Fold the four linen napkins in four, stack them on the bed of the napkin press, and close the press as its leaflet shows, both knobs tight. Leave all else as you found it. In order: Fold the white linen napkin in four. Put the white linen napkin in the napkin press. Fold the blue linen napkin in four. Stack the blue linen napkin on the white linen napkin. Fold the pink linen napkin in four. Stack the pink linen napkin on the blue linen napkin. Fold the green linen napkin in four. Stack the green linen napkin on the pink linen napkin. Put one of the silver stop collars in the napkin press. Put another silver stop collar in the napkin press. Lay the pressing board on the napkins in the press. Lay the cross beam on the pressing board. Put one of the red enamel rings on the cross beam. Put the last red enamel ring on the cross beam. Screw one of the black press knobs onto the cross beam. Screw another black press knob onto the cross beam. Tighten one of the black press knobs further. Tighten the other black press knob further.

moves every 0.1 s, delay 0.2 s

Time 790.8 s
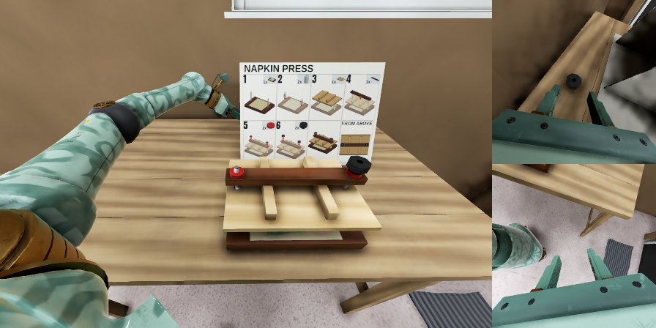C541 R597553225499591542586479547050e605542141 L496576413577561521527500404053e425542334 E534541

L505503501
L501500500
hold
hold
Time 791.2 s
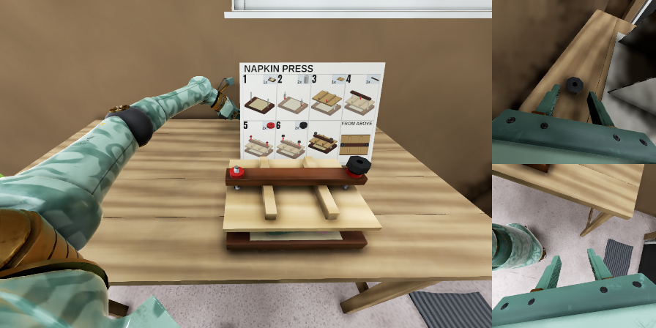C541 R597553225499591542586479547050e605542141 L500579415577561521527500404053e431544335 E534541

hold
L501500500
L503502501
L504503501
L504502500
L504502500e505506500
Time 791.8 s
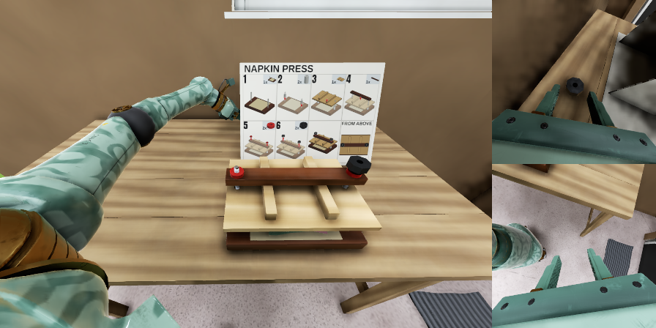C541 R597553225499591542586479547050e605542141 L501580415577561521527500404053e433545336 E534541

L504503501501500499497
L504503501
L504503501500500500500
L504502501
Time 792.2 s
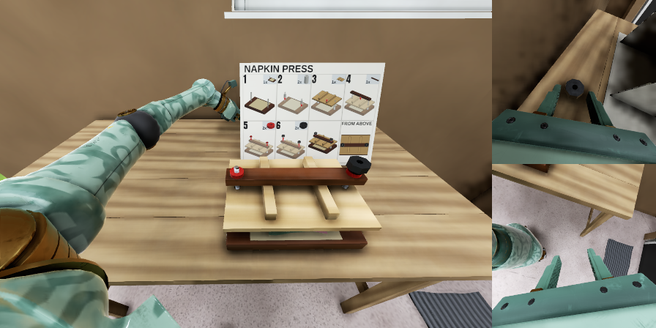C541 R597553225499591542586479547050e605542141 L503581416577560522527500404050e435547336 E534541

L504502501
L504502501
L504503500
L504503500
